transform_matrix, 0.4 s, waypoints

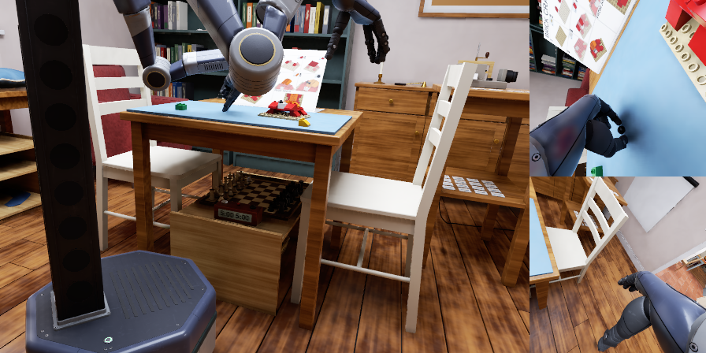R 464 -344 941, 0 0 -100, 97 -26 0, 96, tips 15 -12 123, 21 106 124, 4 106 125, -13 107 122, -28 104 102. L 455 286 745, -37 29 -88, -61 -79 -1, 11, tips 15 -29 124, 15 -64 126, 6 -44 74, -10 -40 66, -22 -39 60. Base. Camera -161 -979 912, 51 80 -30, 85 -52 5
right matrix: 0.258 0.966 -0.001 0.464 0.966 -0.258 0.004 -0.344 0.003 -0.002 -1.000 0.941; gripper: 0.096; thumb: 0.015 -0.012 0.123; index: 0.021 0.106 0.124; middle: 0.004 0.106 0.125; ring: -0.013 0.107 0.122; little: -0.028 0.104 0.102
left matrix: 0.700 -0.610 -0.370 0.455 -0.535 -0.792 0.293 0.286 -0.472 -0.007 -0.881 0.745; gripper: 0.011; thumb: 0.015 -0.029 0.124; index: 0.015 -0.064 0.126; middle: 0.006 -0.044 0.074; ring: -0.010 -0.040 0.066; little: -0.022 -0.039 0.060
base: 0.000 0.000 0.000

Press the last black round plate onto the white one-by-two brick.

right matrix: 0.258 0.966 -0.001 0.464 0.966 -0.258 0.003 -0.345 0.003 -0.001 -1.000 0.940
left matrix: 0.701 -0.610 -0.370 0.456 -0.535 -0.792 0.293 0.285 -0.472 -0.007 -0.882 0.746; gripper: 0.001; thumb: 0.015 -0.035 0.124; index: 0.016 -0.055 0.126; ring: -0.010 -0.040 0.065; little: -0.021 -0.039 0.060
